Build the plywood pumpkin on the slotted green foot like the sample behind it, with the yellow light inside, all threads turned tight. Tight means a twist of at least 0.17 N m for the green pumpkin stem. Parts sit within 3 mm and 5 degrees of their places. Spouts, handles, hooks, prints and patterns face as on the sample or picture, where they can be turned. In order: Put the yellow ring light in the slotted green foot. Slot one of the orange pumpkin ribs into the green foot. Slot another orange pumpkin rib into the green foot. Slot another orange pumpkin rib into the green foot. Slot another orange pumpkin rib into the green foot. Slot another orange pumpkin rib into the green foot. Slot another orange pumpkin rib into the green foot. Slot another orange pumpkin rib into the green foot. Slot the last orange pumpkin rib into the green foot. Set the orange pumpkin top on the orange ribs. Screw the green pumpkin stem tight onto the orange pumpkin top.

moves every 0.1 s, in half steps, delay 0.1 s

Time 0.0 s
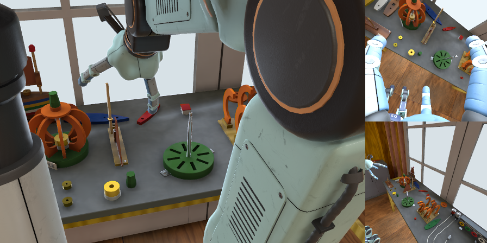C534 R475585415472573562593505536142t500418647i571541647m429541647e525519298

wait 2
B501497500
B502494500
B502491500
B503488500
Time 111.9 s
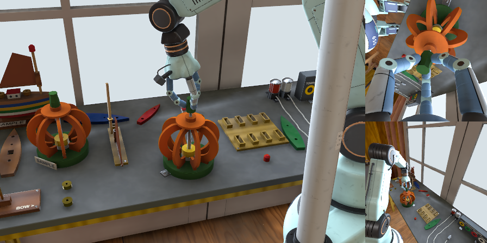C534 R510632472524597496463513592021t500480646i516509646m485509646e562529439

hold
hold
R500500500498500500500m509492495
R502502500
R502504500
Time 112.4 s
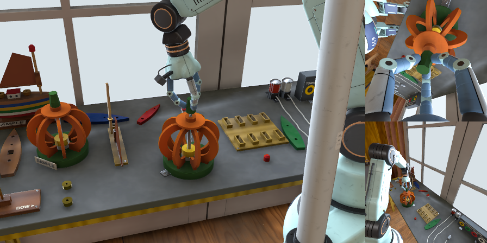C534 R510632472523597495463514592021t500480646i516509646m485508646e562529440

R500508500
R500510500
R500510500
R500508500
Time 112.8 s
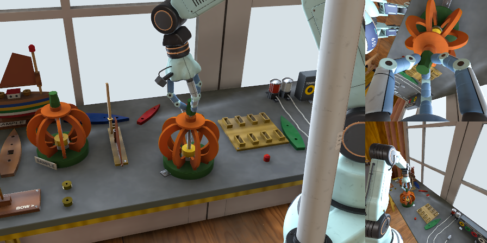C534 R510634472524597495463514592021t500480646i516509646m485508646e561530440

R500506500
R500504500
Rt500510496i488492494m511492495
Ri489492494m510493495
Rt500511495i488491493m511492493
Rt500512495i486491492m513491493
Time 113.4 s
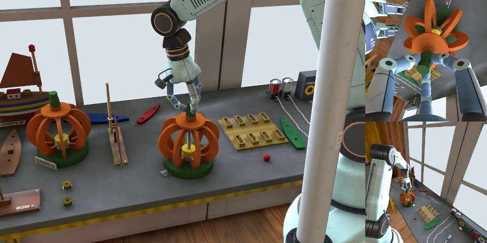C534 R510635472523597495463514592022t500480647i517509647m485509647e561530440

Rt500506498i493495497m507495497
Rt500499500i500500501m500500501
Rt500498500i502501500m498501500
Rt500496500i503502500m496502500
Rt500492500i507504499m491505499
Rt500493500i508504500
Rt500497500i505503500
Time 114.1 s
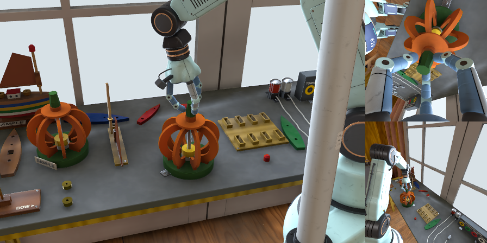C534 R510635472524597495463514592039t500472647i524513646m477513646e561530440

Rm498501500
hold
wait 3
R502500500491458505500
R502502500481418511500
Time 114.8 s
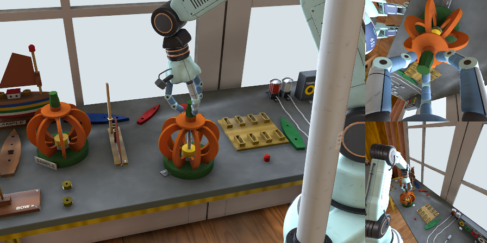C534 R510635472523597495452515587040t500472647i525514647m476514646e561530440

R502502500480402513500
R502502500482402513500
R500502498484402512500
R502502498485402510500
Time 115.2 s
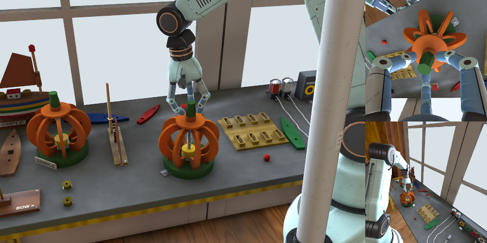C534 R510636472516599496406517529040t500472647i525514647m476514646e564528439

R502502500487400510500
R502504500488400512500
R502502500489402510500
R502502500491402509500
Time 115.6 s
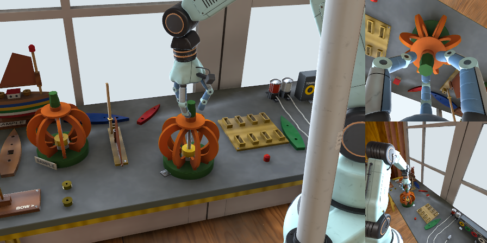C534 R510636472511599497407510465040t500472647i525514647m476514646e567527438

R500502500491400509500
R502502500493400509500
R502502500495398511500
R502502500497400510500t500505500i496498500m504498500
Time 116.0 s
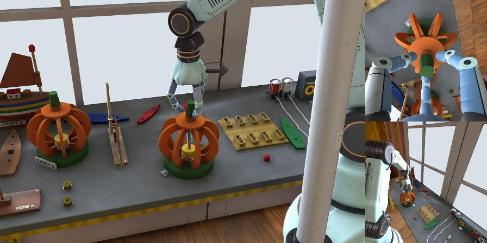C534 R510637472505600499464501407040t500472647i525514647m476514646e569525437

R502502500497398508500
R502502500499408508500t500505500i496498500
R500502500501440506500t500505500i496498500m504498500
Rt500505500i496498500
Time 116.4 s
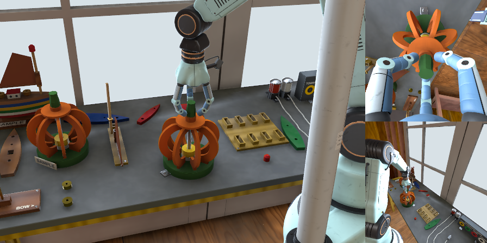C534 R510637472500600500523500403031t500478647i521512647m479512646e571524436

Rt500505500i496497500m504498500
Rt500500499i496497500m501499500
R500500500500508500500t500499500i496497500m499500500
R500500500500548500500t500505498i495498498m505497498
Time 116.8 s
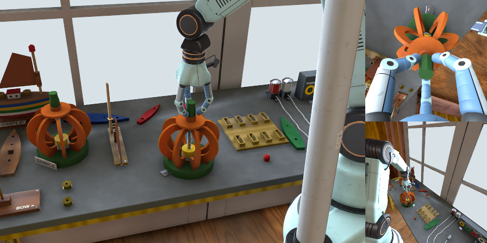C534 R510637472500600500526500404025t500480647i517510647m481511647e571524436

R500500500500592500500t500512496i489494494m513493494
R500500500500612498500t500515494i484491490m517489491
R500500500500618498500t500515493i482490489m518488490
R500500500500618500500t500516492i480489488m519487488
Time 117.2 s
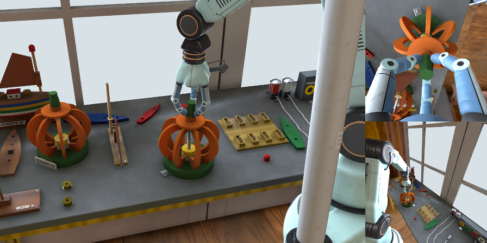C534 R510637472500600500451500413021t500483646i516509646m483511646e571524436

R500498500500618500500t500517492i479489487m520486488
R500498500500620500500
R500498502500618500500
R500498502500618500500
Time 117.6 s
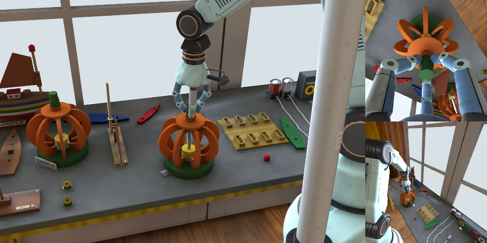C534 R510637471500600500402500481021t500483646i516509646m484512646e571524436

R500498502500620500500
R500498502500618500500
R500498502500618500500
R500498502500616500500
